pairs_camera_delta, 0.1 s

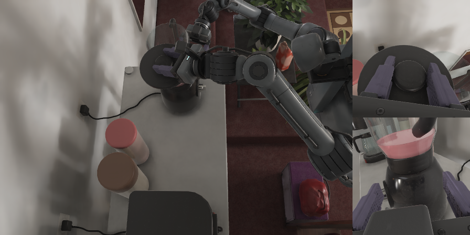R 47 -240 1262, -40 89 -20, -90 -34 27, 94. L -35 -158 902, -73 -19 66, 47 -83 28, 49. Base. Camera 2688, -13 -38 -92

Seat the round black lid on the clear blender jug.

R: position x=+0 y=+0 z=+0 | L: position x=+0 y=-51 z=+17 rotation rx=+1.2 ry=+2.4 rz=+7.0 grip=-10 | base forward=+0 left=+0 turn_left=+0.0
